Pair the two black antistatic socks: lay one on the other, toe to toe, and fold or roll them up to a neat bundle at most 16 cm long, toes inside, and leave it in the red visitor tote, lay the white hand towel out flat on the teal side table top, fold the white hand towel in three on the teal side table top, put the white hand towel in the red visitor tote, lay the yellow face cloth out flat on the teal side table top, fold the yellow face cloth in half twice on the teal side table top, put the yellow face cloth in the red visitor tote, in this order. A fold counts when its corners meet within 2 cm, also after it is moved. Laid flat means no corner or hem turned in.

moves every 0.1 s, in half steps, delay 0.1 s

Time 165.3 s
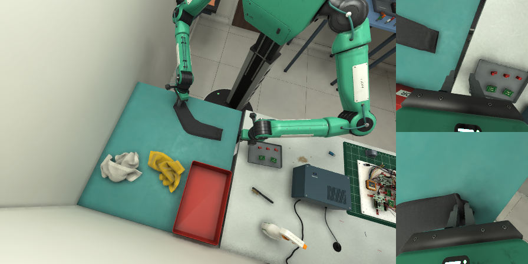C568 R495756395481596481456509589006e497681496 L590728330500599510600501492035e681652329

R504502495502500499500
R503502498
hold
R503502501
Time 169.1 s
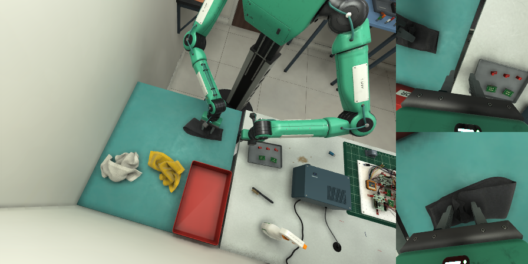C568 R542750350490597478408500539045e515679449 L590728330500599510600501492035e681652329

hold
R507498500
R517498497
R530498491500498500500
R541490486
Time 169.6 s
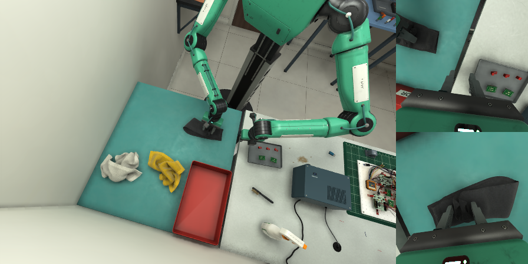C568 R544750349490597478408500539045e516679448 L590728330500599510600501492035e681652329

R542468492 L499498503
R538446507497498499500e495494496 L498500504
R530440540494496499500e473500524 L491502508498502501500
R523448575494494499500 L486504511498502501503
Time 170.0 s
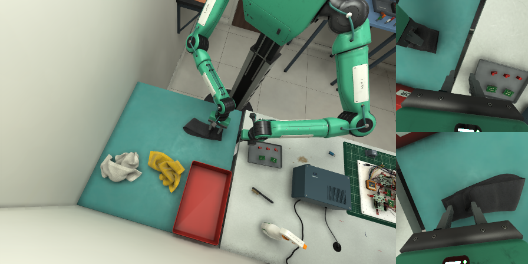C568 R553743349491597476407500537045e518679445 L590729330499599510600501492035e681652329

R520462603494494499500 L481504514498502501500
R520474619493494500500 L481506514498502501500
R519480622493492500500 L478510514498504501500
R520482615494492499500e465508588 L473512517498504501500
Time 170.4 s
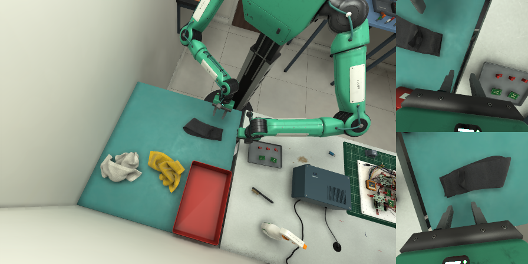C568 R558734374493595470405503532045e508683467 L585731333499600509599502490038e677655329

R515486592496494500500e473502566 L455518526497504502500
R511490564e484500546 L436528537496506505500
R505494535499498498500 L424536548495508508500
L421542551495508508500
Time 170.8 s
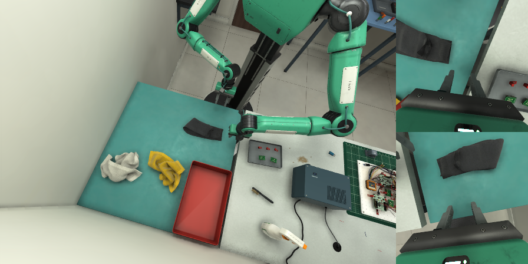C568 R560732388494594468404504529045e504683476 L574736338497600507599504486038e669660331

R500500504500500500500 L439534545497506507500
L459522533
L483510518499500503500
hold
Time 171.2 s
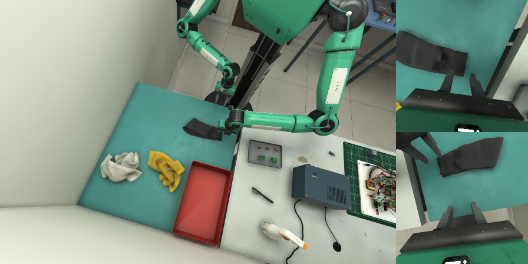C568 R560732388494594468404504529045e504683478 L562743347493600506598508483038e658667334

hold
hold
L499510503
L497522507
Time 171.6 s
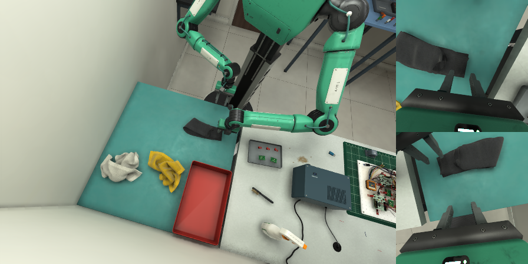C568 R560732388494594468404504529045e504683478 L562744347493600506598508483038e657668335

L496538509501498502500
L495546510501496502500
L496546509
L498534508500498500500
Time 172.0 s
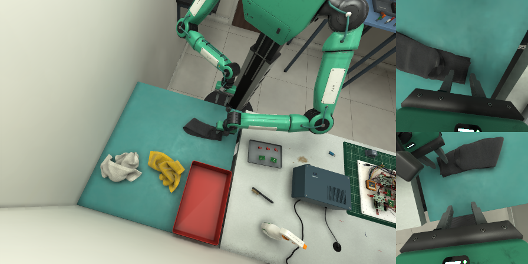C568 R560732388494594468404504529045e504683478 L561752348492599506598509485038e656670337

L500522504
L499510503
hold
hold
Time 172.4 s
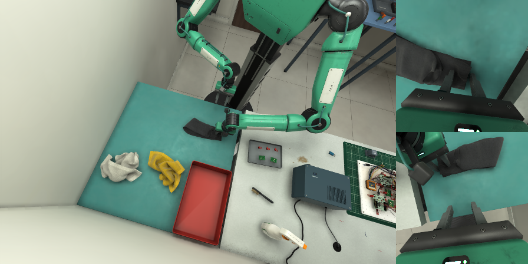C568 R560732388494594468404504529045e504683478 L561756349492599506599509485038e654672339

hold
L497502502500500500491
L492502503500500500481
L488502503
L492502503500500500490
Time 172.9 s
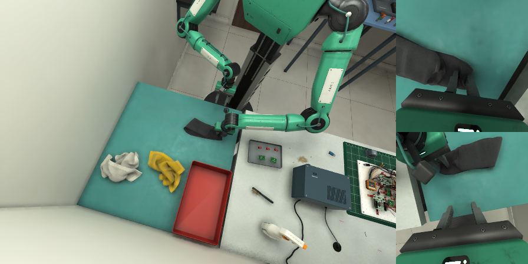C568 R560732388494594468404504529045e504683478 L560756349492599506599509486019e653673339

L492502503
L493502504500500500495
L492502503500500500495
L492502503
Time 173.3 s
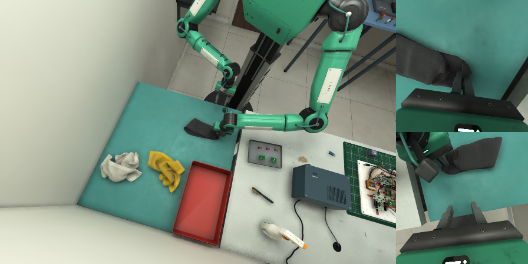C568 R560732388494594468404504529045e504683478 L558756349492599506599509486004e652673339

hold
hold
L502502503500500500490
hold
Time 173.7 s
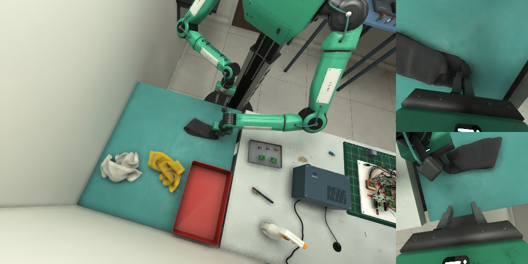C568 R560732388494594468404504529045e504683478 L557755349492599506599509486004e651673339

L499502503
L495492503e493506504
L489478505
L473460510499500498500
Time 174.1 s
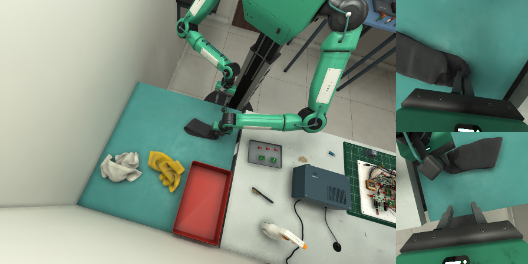C568 R560732388494594468404504529045e504683478 L556754349492599507599509486003e651673340

L454442512498500497500
L435440517500500496500
L421450521500500496500
L412470522500500496500
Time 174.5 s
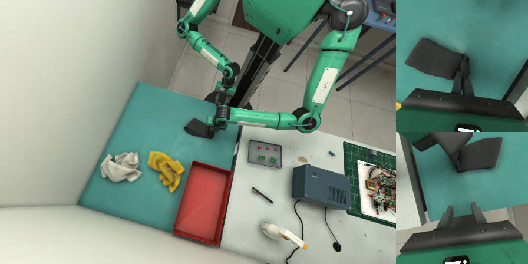C568 R560732388494594468404504529045e504683478 L543743352495600506599506486003e638672339

L409490521499500494500
L414510521
L418524520498500497500e405504545
L431528517498500497500
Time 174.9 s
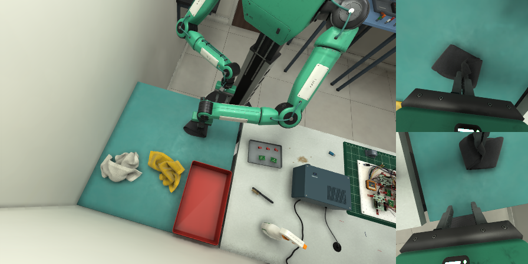C568 R560732388494594468404504529045e504683478 L524744357499600506599502486003e617672346

L441524515
L459516509499500498500
L478510507
L490502504
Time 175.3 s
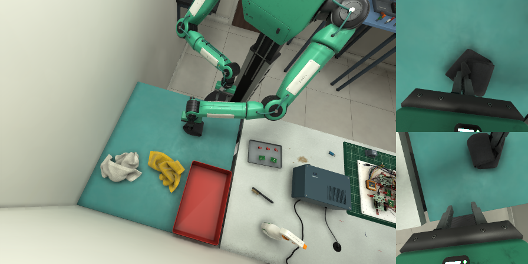C568 R560732388494594468404504529045e504683478 L515748359501600505599500486003e606671351

hold
hold
hold
hold
hold
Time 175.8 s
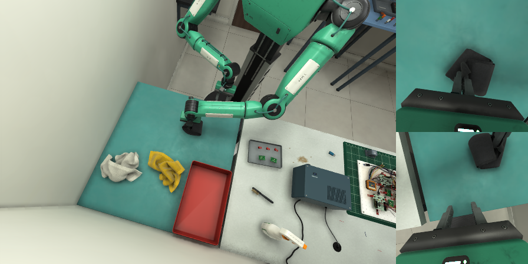C568 R560732388494594468404504529045e504683478 L514748359501600505599500486003e605671352

hold
L503500501
hold
L503498501
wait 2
L502496499500500500536
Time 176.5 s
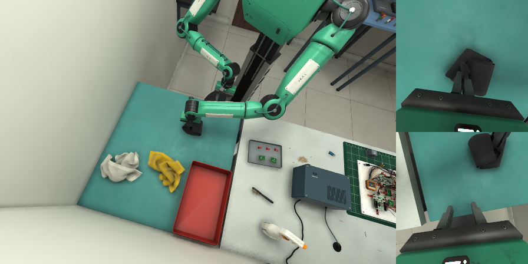C568 R560732388494594468404504529045e504683478 L514748359501600505599500486003e605671352

hold
L501496502
L502496503
hold
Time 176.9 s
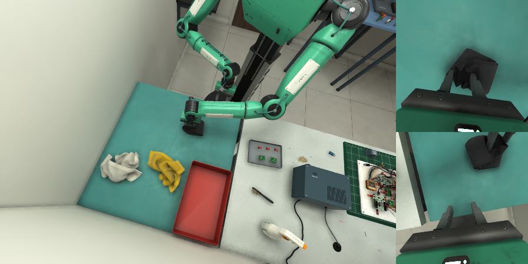C568 R560732388494594468404504529045e504683478 L514748359501600505599500486039e605671352

hold
hold
L494498501
L484500505
L472500508
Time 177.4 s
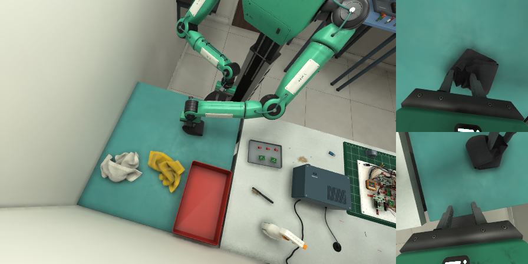C568 R560732388494594468404504529045e504683478 L512748359501600505599500486039e603670353

L462498512
L460480511
L463462509500500500513
L475450506500492500500
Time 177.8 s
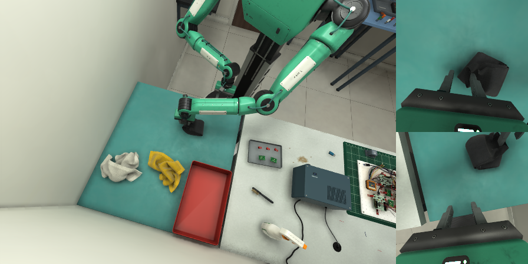C568 R560732388494594468404504529045e504683478 L504745361501600505599500486051e595667356

R502498503 L490450504498484501525
R501498506 L506466499498476501500
R500498507 L515488498500468500526e514512500
R500498507501500502500 L518500498500464500500
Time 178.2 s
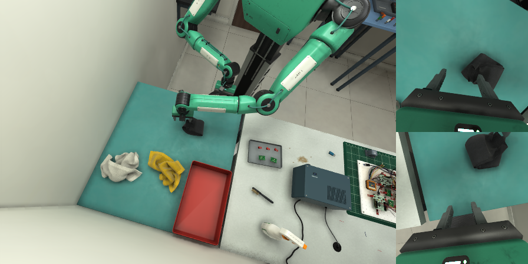C568 R560732389494594468404504529045e503683479 L504738361500600504600500503097e596667354

R500498507 L518502498500464500512
L520502495499460498500
R500498504 L523502495499456498500
R502498503 L526500496497452499500
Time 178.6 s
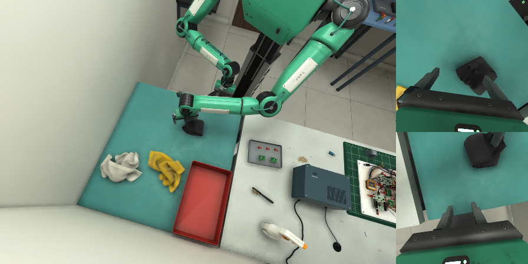C568 R559732390494595468404504529045e503683479 L508738360500600504595499533109e601670354

L526502496497450499500
L525502494500448500500e524522509
L526502496500448500500
L527502495499448498500
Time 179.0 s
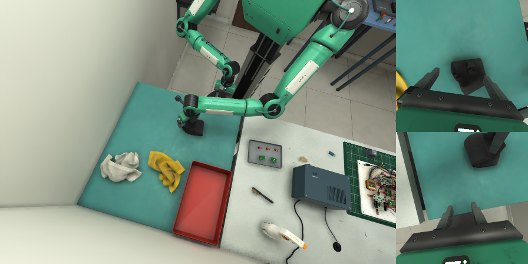C568 R559732391494595468404504529045e503683479 L512739359499600503578499562109e605673355

L525502494497448499500
L525504494497448499500
L524504497500448500500
L523502495500450500500e518506498
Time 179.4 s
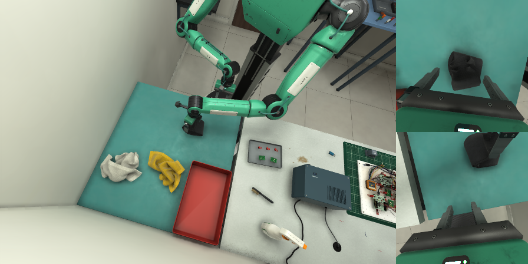C568 R559732390494595468404504529045e503683479 L518740357499600501544499590109e612678356

L520502495499454498500e515502493
L516500495500466500500e510502496
L511500498500478500500
hold
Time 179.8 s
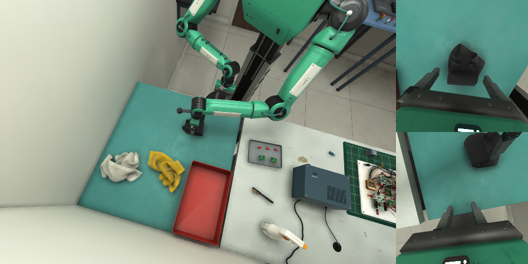C568 R559732390494595468404504529045e503683479 L521741356499600501520499598109e615679356

hold
L501498502500500500500
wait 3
R503498501
hold
R502500499
hold
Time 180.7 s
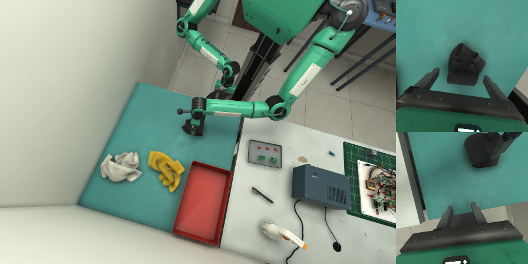C568 R559732390494595468404504529045e503683479 L521741356499600501517500598109e615679356

hold
hold
L503508505
L504522510
L502540515498500501500
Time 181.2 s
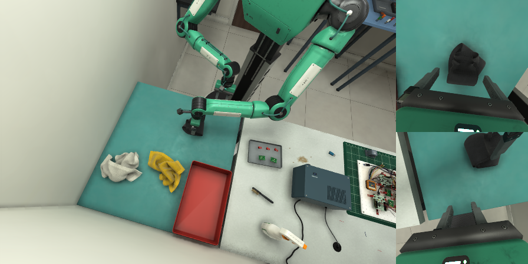C568 R559732390494595468404504529045e503683479 L521741356499600501517500598109e615679356

L502552518e490498504
L502550515e490496499
L503540508
L503528505
